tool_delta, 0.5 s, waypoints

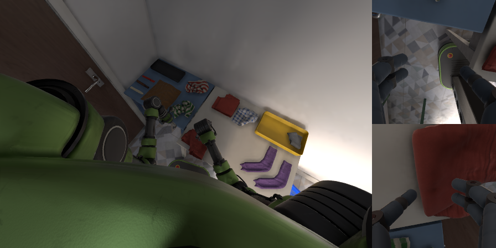R 107 830 274, -9 99 -9, -56 -13 -82, 50, tips 0 -34 146, 12 33 146, -12 33 147. L -126 810 340, -2 100 1, 88 2 -48, 75, tips 0 47 146, 12 -45 146, -12 -45 147. Base. Camera 1670, 0 92 39, 100 0 0

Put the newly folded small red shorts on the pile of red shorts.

R501488550493503498500t500500500i500500500m500500500 L500500500500500500501t500500500i500500500m500500500
